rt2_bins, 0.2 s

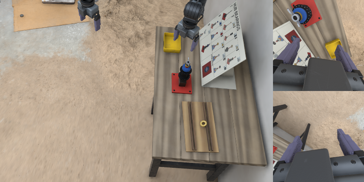R 578 -93 1096, 0 0 -100, 0 -100 0, 94. L 334 321 1064, 0 0 -100, 0 -100 0, 94. Base. Camera 1272 744 2153, -43 -32 -84, -65 76 5

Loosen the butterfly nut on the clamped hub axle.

0 128 128 128 128 128 128 0 128 128 128 128 128 128 0 126 134 118
